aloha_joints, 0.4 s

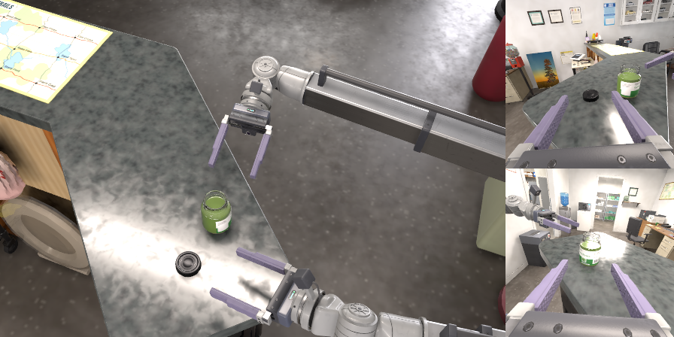R joints 5 219 238 76 -98 88, 891 -10 1145, -6 97 -23, 100 6 0, 80. L joints 9 62 65 54 -21 124, 803 216 1152, 97 -14 -21, -14 -99 0, 80. Torso joints 712. Camera 637 576 2016, 20 -55 -81, -93 -36 2
[0.151, 0.062, 0.065, 0.947, -0.359, 2.159, 1.00, 0.083, 0.219, 0.238, 1.333, -1.711, 1.537, 0.99, 0.712]

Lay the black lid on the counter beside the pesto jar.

done
